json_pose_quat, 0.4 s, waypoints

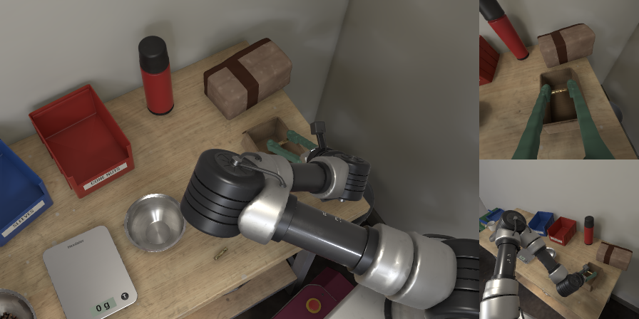R 508 -107 115, 75 -17 -65, -22 -97 -1, 36. Camera 120 450 1271, 32 -34 -88, -68 -73 4
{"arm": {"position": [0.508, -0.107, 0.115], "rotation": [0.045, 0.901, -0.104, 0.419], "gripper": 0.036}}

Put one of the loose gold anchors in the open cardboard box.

{"arm": {"position": [0.514, -0.107, 0.099], "rotation": [0.043, 0.902, -0.100, 0.419], "gripper": 0.000}}
